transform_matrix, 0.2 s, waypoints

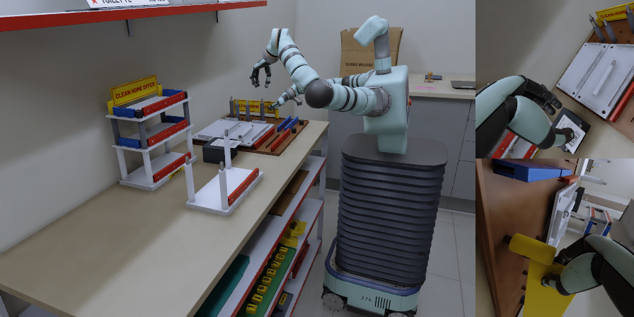R 628 -174 953, 84 8 -54, -5 100 6, 0, tips 13 34 104, 18 44 105, 4 45 105. L 482 302 1195, 0 -1 -100, -96 26 -1, 31, tips 13 -18 104, 18 -61 105, 3 -62 106. Base. Camera -64 1627 1507, 41 -82 -40, -90 -43 -5
right matrix: -0.541 -0.051 0.839 0.628 0.024 0.997 0.076 -0.174 -0.841 0.061 -0.538 0.953; gripper: 0.000; thumb: 0.013 0.034 0.104; index: 0.018 0.044 0.105; middle: 0.004 0.045 0.105
left matrix: -0.262 -0.965 0.004 0.482 -0.965 0.262 -0.008 0.302 0.006 -0.006 -1.000 1.195; gripper: 0.031; thumb: 0.013 -0.018 0.104; index: 0.018 -0.061 0.105; middle: 0.003 -0.062 0.106
base: 0.000 0.000 0.000

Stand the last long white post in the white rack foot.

right matrix: -0.538 -0.051 0.841 0.629 0.024 0.997 0.076 -0.174 -0.843 0.061 -0.535 0.949; thumb: 0.020 0.076 0.073; index: 0.015 0.009 0.076; middle: 0.005 0.028 0.095
left matrix: -0.262 -0.965 0.002 0.482 -0.965 0.262 -0.007 0.303 0.006 -0.003 -1.000 1.194
base: 0.000 0.001 0.000
